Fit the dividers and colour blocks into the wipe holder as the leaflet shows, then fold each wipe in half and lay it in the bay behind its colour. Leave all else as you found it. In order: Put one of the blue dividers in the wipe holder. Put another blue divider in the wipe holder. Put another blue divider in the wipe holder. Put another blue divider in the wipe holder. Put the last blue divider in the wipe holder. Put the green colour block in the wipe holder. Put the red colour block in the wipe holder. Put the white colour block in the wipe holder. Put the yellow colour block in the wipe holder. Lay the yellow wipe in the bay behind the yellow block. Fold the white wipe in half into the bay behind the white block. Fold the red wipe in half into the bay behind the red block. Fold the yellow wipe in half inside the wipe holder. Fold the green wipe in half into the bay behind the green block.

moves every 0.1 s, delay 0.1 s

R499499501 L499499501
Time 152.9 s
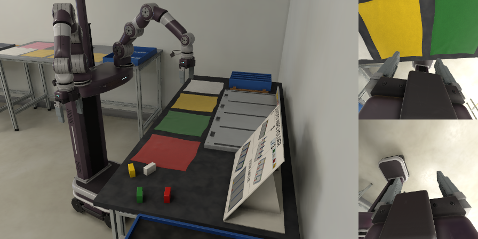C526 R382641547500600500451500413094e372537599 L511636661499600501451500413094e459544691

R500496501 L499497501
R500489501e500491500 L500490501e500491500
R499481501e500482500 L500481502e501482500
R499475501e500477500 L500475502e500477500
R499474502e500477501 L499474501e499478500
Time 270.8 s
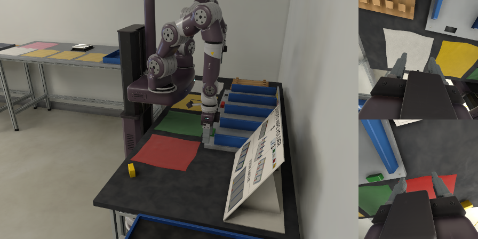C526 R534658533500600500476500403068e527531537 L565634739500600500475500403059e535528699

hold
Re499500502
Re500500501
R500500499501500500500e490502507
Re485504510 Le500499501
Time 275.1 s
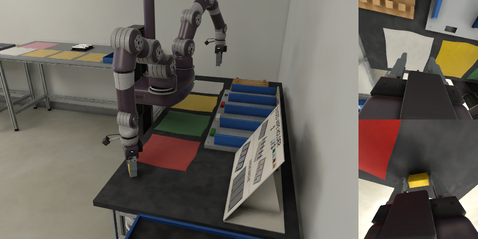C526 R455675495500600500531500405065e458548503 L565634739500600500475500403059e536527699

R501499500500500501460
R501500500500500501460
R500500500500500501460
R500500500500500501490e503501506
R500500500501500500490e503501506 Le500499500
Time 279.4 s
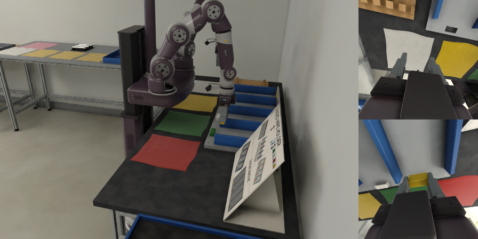C526 R557654576499600499475499403049e534531574 L565634739500600500475500403059e536527699

R519500552
R519500552
R519500551501500499500
R518500552
R518499552
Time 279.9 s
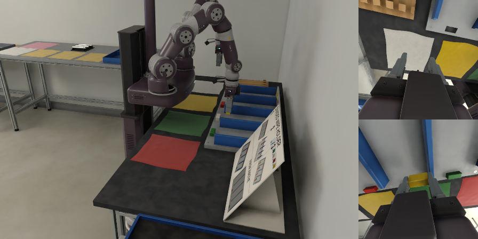C526 R567654604499600499475499403049e536536591 L565634739500600500475500403059e536527699

R519499552
R519500552
R518500551
R517500547
R515500541
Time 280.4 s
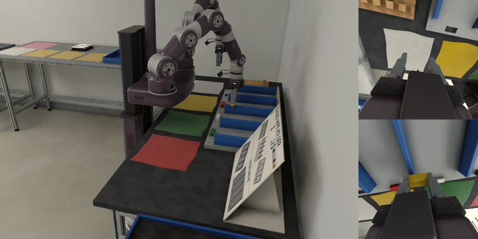C526 R576654632499600499475499403049e538545605 L565634739500600500475500403059e536527699

R511500532
R507500523
R503499512
R500499504
hold
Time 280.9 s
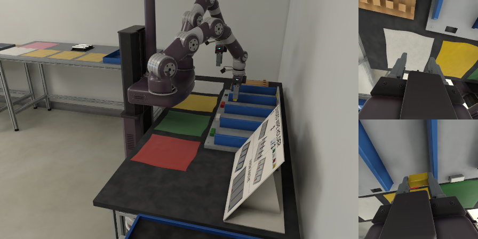C526 R581654647499600500475500403049e539553612 L565634739500600500475500403059e536527699

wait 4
R498499499
hold
hold
hold
B499503500
B496511500
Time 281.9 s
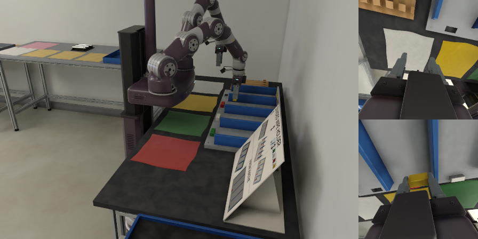C526 R581654647499600500475500403049e539553613 L565634739500600500475500403059e536527699

B493522500
B489533499
B486543499
B483551499
B482555499
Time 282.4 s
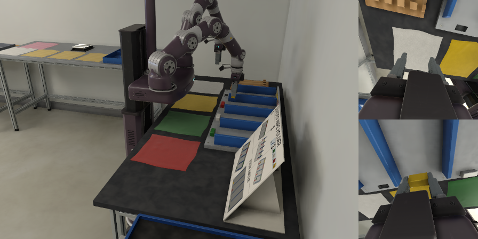C526 R580654661499600501475500403049e538554627 L564634753500600500475500403059e535527714

B481556499
B482555499
B483551499
B485545499
B488537499
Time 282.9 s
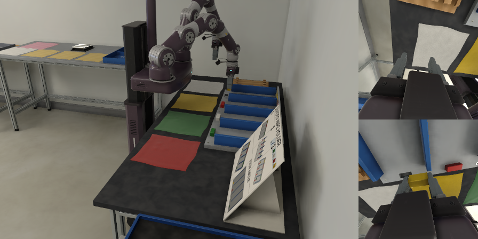C526 R578654692499600500475500403049e536553657 L563634784500600500475500403059e533527744

B492526500
B495514500
hold
hold
hold
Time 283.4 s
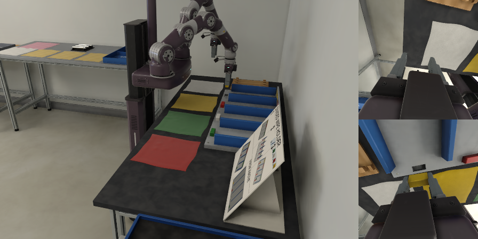C526 R577654704499600500474500403049e535553669 L562634796500600500474500403059e532526756

hold
hold
hold
hold
hold
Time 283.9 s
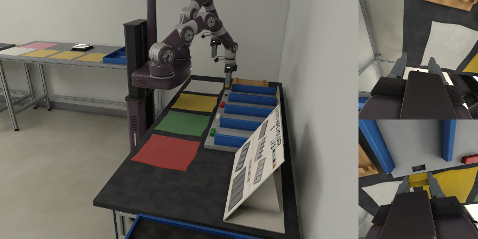C526 R578654704499600500474500403049e535553669 L562634796500600500474500403059e532527756

hold
hold
R499507500
R498516499
R498523498500499499500
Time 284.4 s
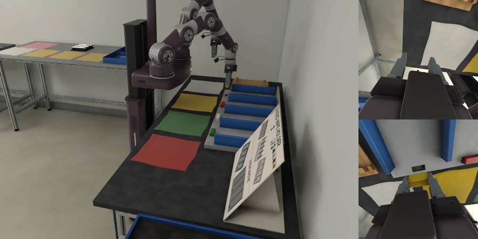C526 R578655704499600500474500403049e535554670 L562634796500600500474500403059e532527756

R498525498
R498521499
R498515499
R498507499
hold
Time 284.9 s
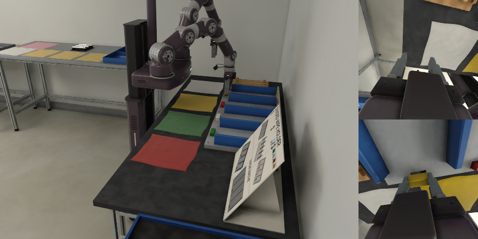C526 R577667703500600500475500403049e537562671 L562634796500600500474500403059e532527756

R499499499
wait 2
R499500500
R499501500
R499503500500499500500
R499504500
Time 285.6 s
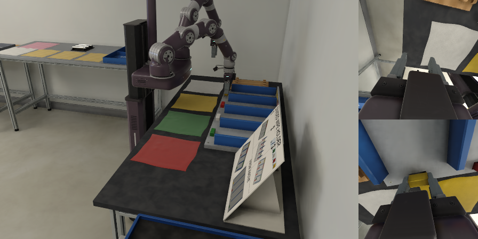C526 R577668703500600500475500403049e538562672 L562634796500600500474500403059e532527756

R499504500
R499504499
R499504499
R499504499
R499504499
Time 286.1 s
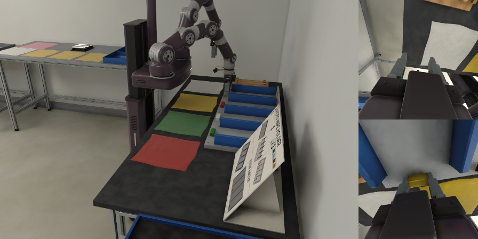C526 R577670703500600500476500403049e538565672 L562634796500600500474500403059e532527756

R499505499
R499505499
R499504499
R499504499
R499505499
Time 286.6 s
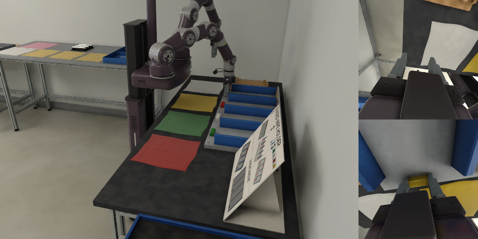C526 R577673703500600500476500403049e538566672 L562634796500600500474500403059e532527756

R499499499500500500500
hold
hold
hold
hold
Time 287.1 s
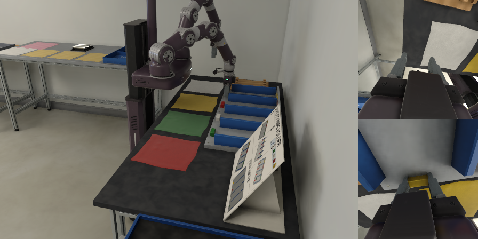C526 R577673703500600501476501403049e538566672 L562634796500600500474500403059e532527756

hold
R499500499499500500517
hold
R499499500
hold
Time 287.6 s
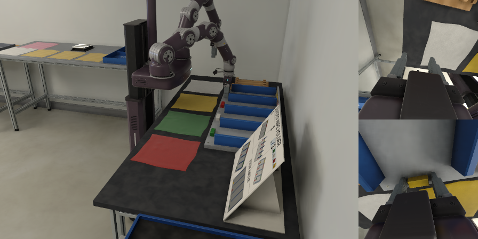C526 R577673703500600500476500403066e538567672 L562634796500600500474500403059e532527756

hold
hold
R499494499 L500500489
R499489499 L502502478
R499483499 L504505465
R499478499 L506506457
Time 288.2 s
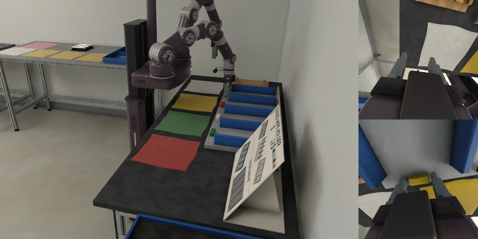C526 R577670703500600500476500403066e538565672 L563635790500600500475500403059e533526754

R499476498 L506506453
R500477497500501500500 L506506452
R502478495 L506507451
R504480491 L506507451
R506485486 L506507452
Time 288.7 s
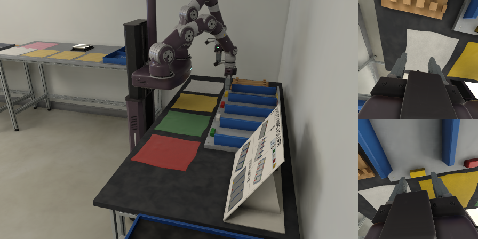C526 R578658702501600500475500403066e536556670 L567639765499600501474501403059e536523743

R509490483 L506507451499499499500
R510495481 L505507451
R510497480500500500497 L503507451
R511498479 L499507451
R511499480 L495507451
